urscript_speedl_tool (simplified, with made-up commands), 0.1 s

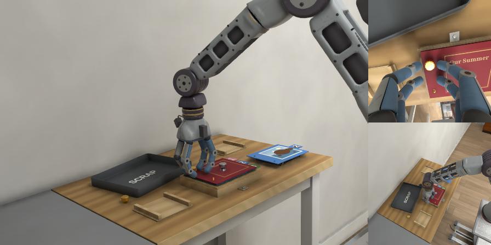R 9 436 1216, 0 100 0, 82 0 58, 29, tips 18 -23 147, 18 23 147, -18 22 146, -18 -22 146. Base. Camera 492, -1 24 97, 100 6 0

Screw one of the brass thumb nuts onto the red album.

speedl(in_tool([0.005, 0.039, 0.001, 0.01, -0.03, -2.22]), a=5)
rq_move(196)
set_thumb([0.000, 0.000, 0.000])
set_index([0.000, 0.000, 0.000])
set_middle([0.000, 0.000, 0.000])
set_ring([0.000, 0.000, 0.000])
set_base([0.000, 0.000, 0.00])
